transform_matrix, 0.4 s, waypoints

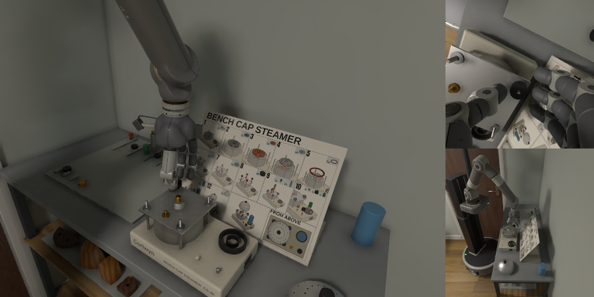R 525 38 950, 0 0 -100, 67 74 0, 35, tips 0 -30 176, 30 28 178, 0 28 178, -30 28 178. Base. Camera 282 -511 1342, 51 73 -45, 84 -54 7
matrix: -0.743 0.669 0.001 0.525 0.669 0.743 0.001 0.038 0.000 0.002 -1.000 0.950; gripper: 0.035; thumb: 0.000 -0.030 0.176; index: 0.030 0.028 0.178; middle: 0.000 0.028 0.178; ring: -0.030 0.028 0.178
base: 0.000 0.000 0.000

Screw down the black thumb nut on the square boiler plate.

matrix: -1.000 -0.025 0.001 0.525 -0.025 1.000 0.001 0.037 -0.001 0.001 -1.000 0.941; thumb: 0.000 -0.030 0.175; ring: -0.030 0.027 0.178
